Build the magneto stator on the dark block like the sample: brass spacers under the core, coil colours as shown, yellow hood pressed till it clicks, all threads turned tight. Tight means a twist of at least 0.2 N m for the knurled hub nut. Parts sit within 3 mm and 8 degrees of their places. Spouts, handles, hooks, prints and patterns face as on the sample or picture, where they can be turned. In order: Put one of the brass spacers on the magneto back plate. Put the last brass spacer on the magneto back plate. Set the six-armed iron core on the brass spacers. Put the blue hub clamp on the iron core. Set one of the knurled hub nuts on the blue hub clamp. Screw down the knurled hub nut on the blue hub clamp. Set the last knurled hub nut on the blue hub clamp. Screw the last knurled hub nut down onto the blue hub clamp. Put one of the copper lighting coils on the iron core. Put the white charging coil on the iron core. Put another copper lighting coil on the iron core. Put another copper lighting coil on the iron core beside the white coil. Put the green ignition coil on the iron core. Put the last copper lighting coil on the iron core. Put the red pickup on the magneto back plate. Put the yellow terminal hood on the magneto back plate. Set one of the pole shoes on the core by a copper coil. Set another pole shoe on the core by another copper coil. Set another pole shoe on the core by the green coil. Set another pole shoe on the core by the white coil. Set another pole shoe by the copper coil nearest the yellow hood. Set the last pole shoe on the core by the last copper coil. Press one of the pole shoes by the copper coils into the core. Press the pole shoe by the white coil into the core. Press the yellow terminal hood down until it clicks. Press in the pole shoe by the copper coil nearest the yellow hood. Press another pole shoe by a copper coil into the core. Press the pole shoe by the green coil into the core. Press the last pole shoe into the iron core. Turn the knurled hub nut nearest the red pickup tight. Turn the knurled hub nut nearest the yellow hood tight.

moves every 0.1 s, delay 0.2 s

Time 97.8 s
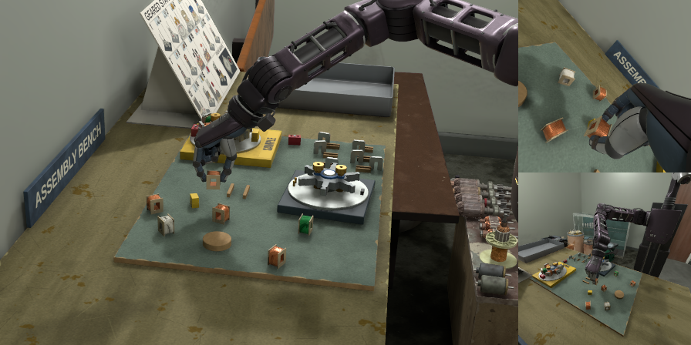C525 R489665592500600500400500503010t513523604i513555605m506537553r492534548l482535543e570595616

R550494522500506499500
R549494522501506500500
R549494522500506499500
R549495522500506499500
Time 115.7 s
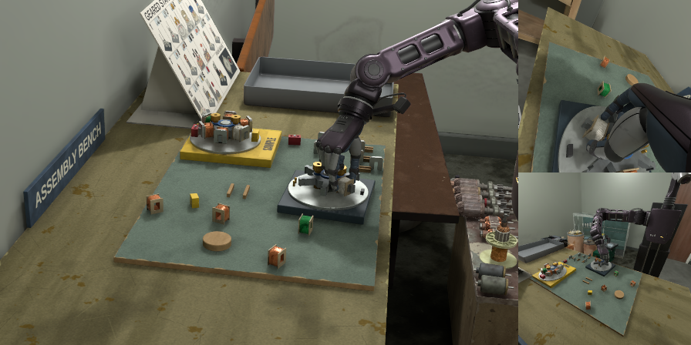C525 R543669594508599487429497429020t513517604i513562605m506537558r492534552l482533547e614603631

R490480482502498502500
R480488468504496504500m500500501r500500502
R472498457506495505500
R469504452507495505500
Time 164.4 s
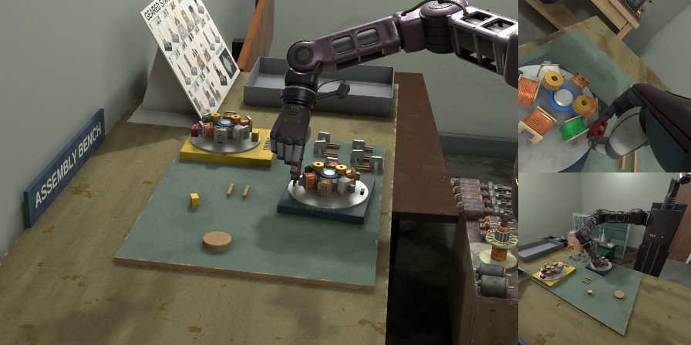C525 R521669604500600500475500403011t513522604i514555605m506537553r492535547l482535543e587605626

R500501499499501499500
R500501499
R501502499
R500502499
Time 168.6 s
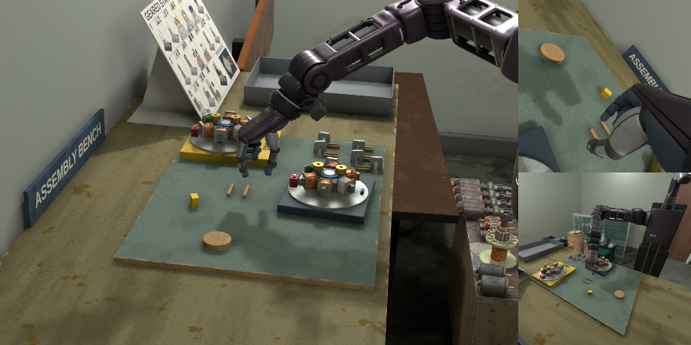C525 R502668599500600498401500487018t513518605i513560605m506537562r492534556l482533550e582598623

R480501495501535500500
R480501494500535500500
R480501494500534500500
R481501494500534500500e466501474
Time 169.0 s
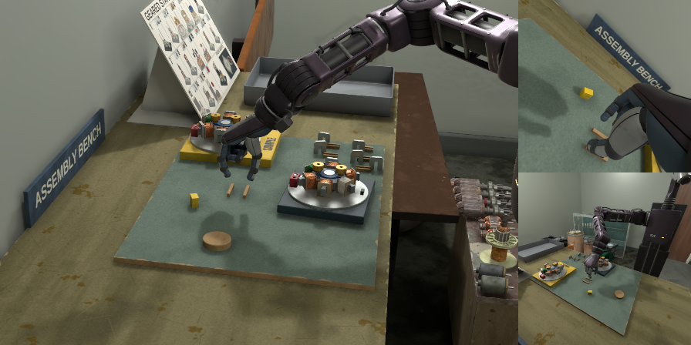C525 R494668597500600499406500534018t513518605i513560605m506537562r492534556l482533550e571601617

R481501494501534500500e465499470
R480500494501534500500e465501467
R482502494501533500500e467503464
R484501495500529500500
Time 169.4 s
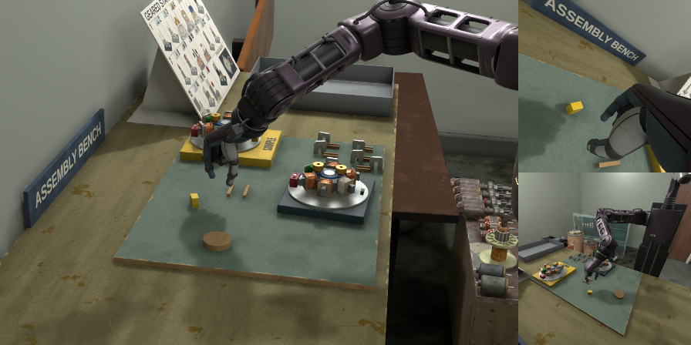C525 R486669595500600499428500569018t513518605i513560605m506537562r492534556l482533550e561601609

R487501496500524500500
R490501497500519500500
R493502497501513500500e484494474
R497503498501506500500e490490483
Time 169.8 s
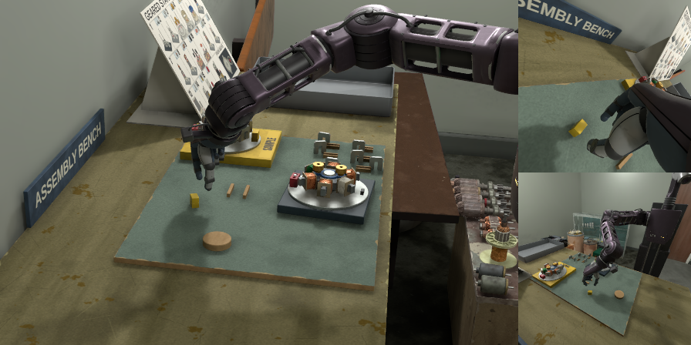C525 R480670594500600499462501593018t513518605i513560605m506537562r492534556l482533550e550604595

R499501499
hold
hold
hold
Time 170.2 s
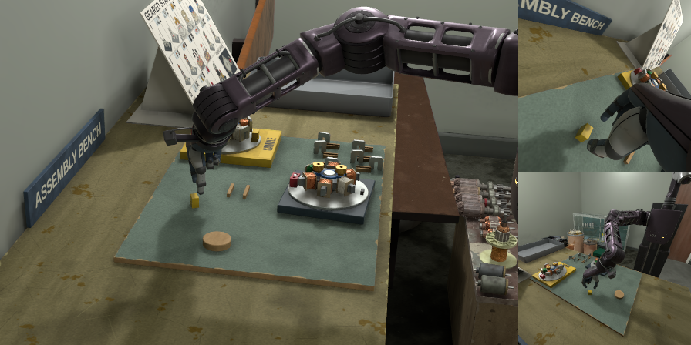C525 R478671593500600500473500596018t513518605i513560605m506537562r492534556l482533550e546602588

hold
R497505498500501500500
R495510497
R496513497
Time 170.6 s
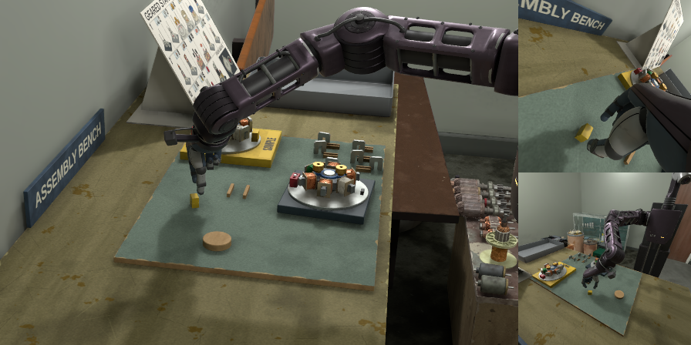C525 R477671593500600500473500596018t513518605i513560605m506537562r492534556l482533550e546602588

R499512498t500506499i500496500
R501510499
R501506499t500506500i500496500
R501503499i500496500
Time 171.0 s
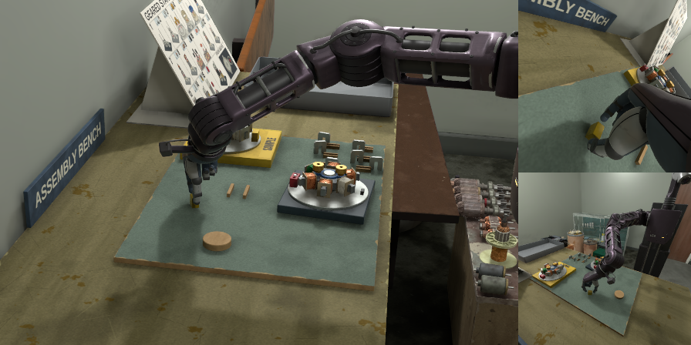C525 R476677592500600500474500597013t513522604i513558605m506537562r492534556l482533550e544607584

Rt500503500i500496500
Rt500504500i500496500
Rt500502499i500498499r500500499
Rt501507498i501493498m500499499r500500498l500500499
Rt501512496i502489496m500500497r500500497l500500498
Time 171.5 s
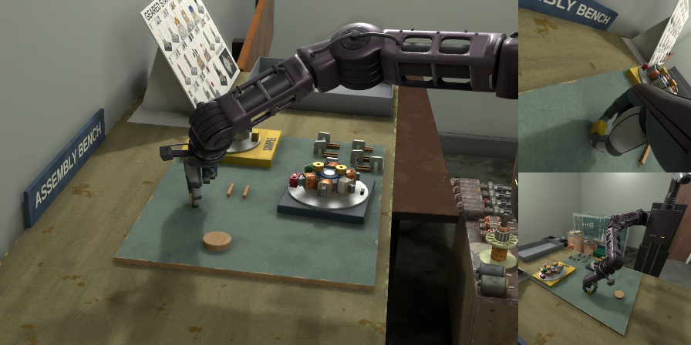C525 R476678592500600500474500597008t513525605i513555606m506537562r492534556l482533550e544608584

Rt501513496i502488496
Rt501513496m500500497r500500497l501500498
Rm500500497l501500498
Rr500500498
Rm500500497r500500498l500500498
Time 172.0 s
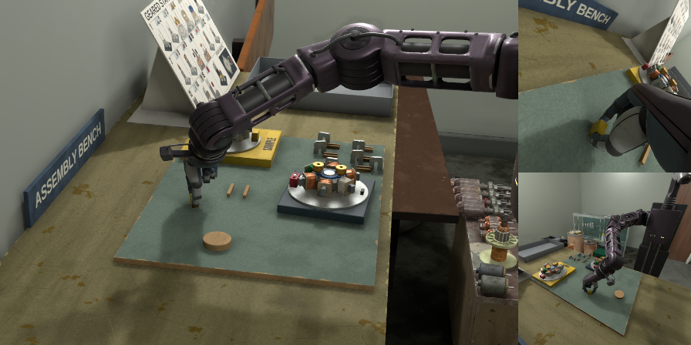C525 R476678593500600500474500597006t513526604i513554605m506537558r492533552l483533547e544608584

hold
R502494500500499500500m500500498r500500498l500500498
R503484500500497500500m500500498r500501498
R510478500500491500500
R520479500500481500500
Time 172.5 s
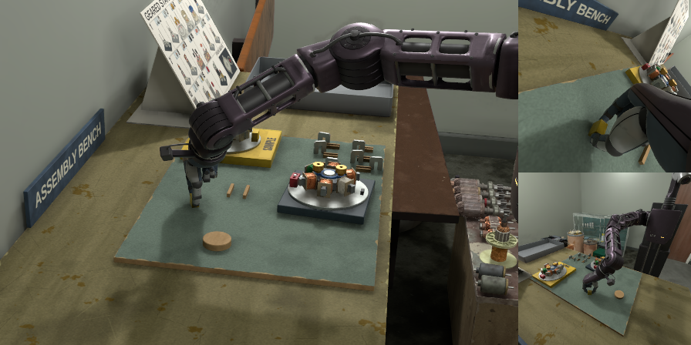C525 R476677593500600500474500596006t513526604i513554605m506537555r492533550l482533545e544607585

R529484500500472500500m500501499r500501499l500501499e530471544
R533488500500468500500e535474543
R535491499500466500500e540486543
R535492499500466500500e546495543
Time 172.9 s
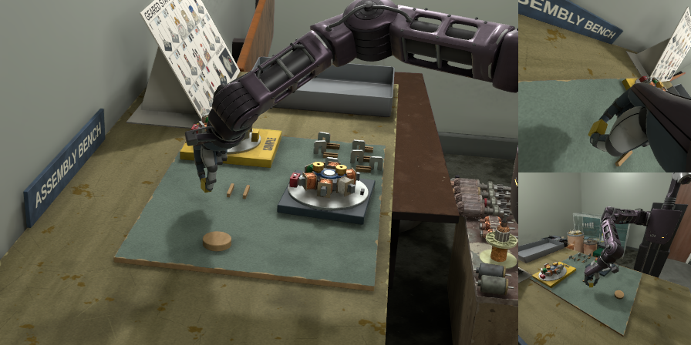C525 R483670593500600500452500587007t513526604i513554605m506537554r492534548l482533544e552598598

R535491499500466500500r499501499l500501499
R535491499499466499500e549499534
R535490499500465499500e550503530
R534491500500466500500e551504526
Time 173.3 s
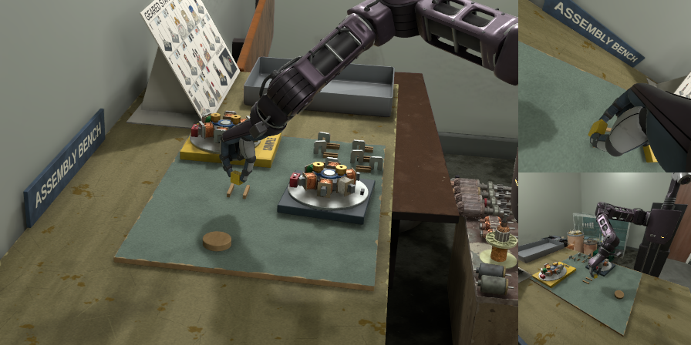C525 R497666594499600501417499556007t513526604i513554605m506538553r492535548l482534543e568593615

R534491500500466500500e550505521
R534491500499466499500e546506516
R534491500500466499500e546506513
R534491501500466500500e542506509
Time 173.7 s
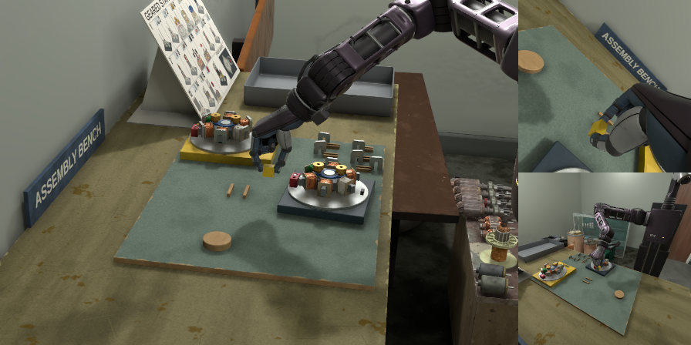C525 R513662595499600500400499504007t513526604i513554605m506538553r491536547l482535542e593596627

R535492500500466500500
R534491500500466499500
R534491500500465499500
R533491500499466499500
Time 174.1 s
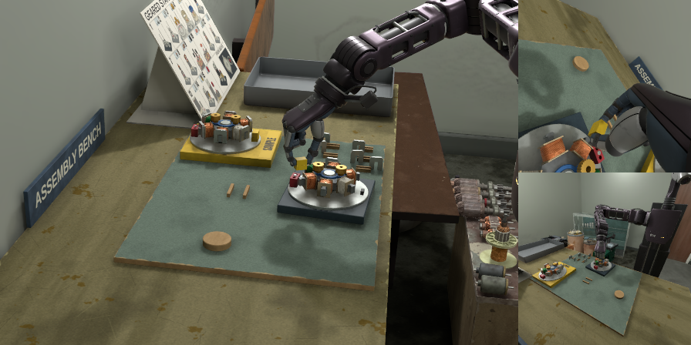C525 R525659595499600501407499463007t513526604i513554605m506538553r491536547l482535542e605597630

R534491500499466499500
R534491500500465499500
R532495500500467499500
R528500500500471498500
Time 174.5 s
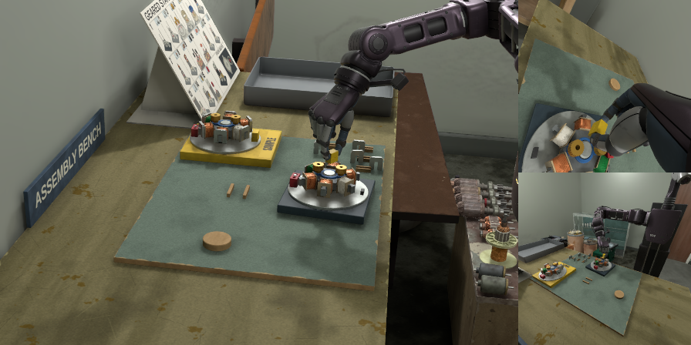C525 R540655596498600500439499421007t513526604i513554605m506538553r491536547l482535542e617600631

R521508499500478498500
R513516499500486499500
R507522499500493499500
R502523499
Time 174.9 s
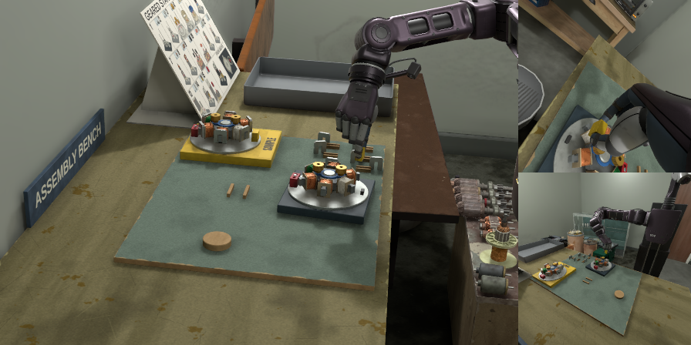C525 R551656597499600500472500404007t513526604i513554605m506538553r491536547l482535542e619602631

R500523499
R500521499
R500516499
R500509499
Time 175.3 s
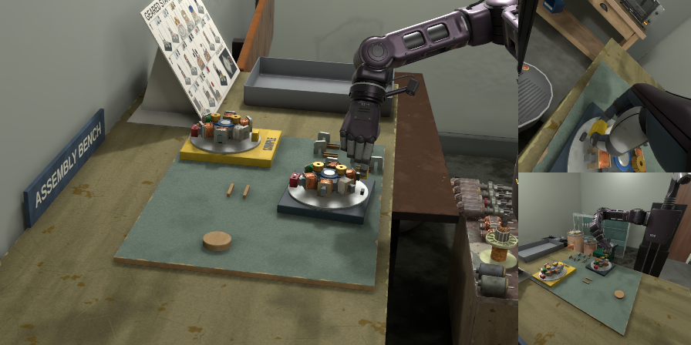C525 R552665597500600500475500403007t513526604i513554605m506538553r491536547l482535542e617602631

hold
R500500499
hold
hold
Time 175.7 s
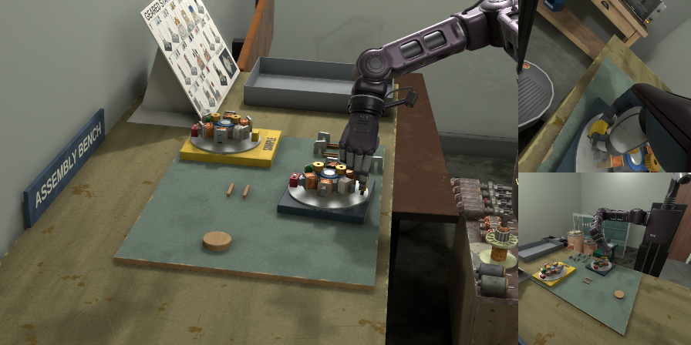C525 R552669597500600500475500403007t513526604i513554605m506538553r491536547l482535542e616603631

hold
hold
R499500499
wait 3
R500499500
R499500500499500499500
R499500500498500499500
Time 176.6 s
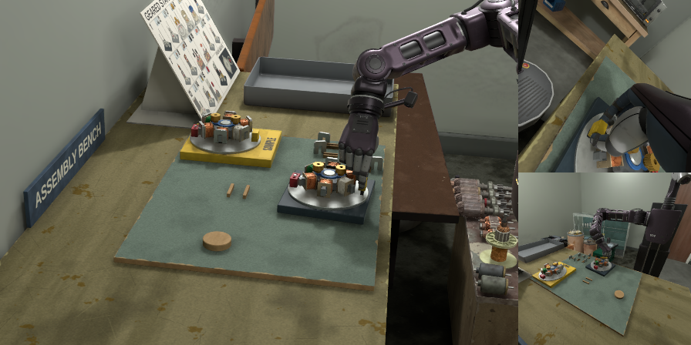C525 R552669597500600500475500403007t513526604i513554605m506538553r491536547l482535542e616603631

R500501499
R500502499
R500502499
R500503499
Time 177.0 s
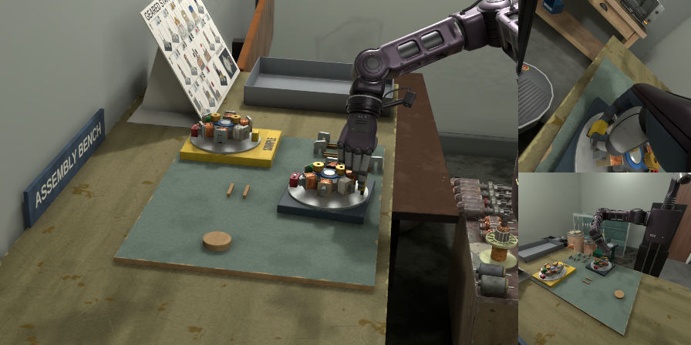C525 R551669597501600498475498403007t513526604i513554605m506538553r491536547l482535542e615603631

R500504499e498498501
R500505499e497498501
R500505499e498499500
R500504499
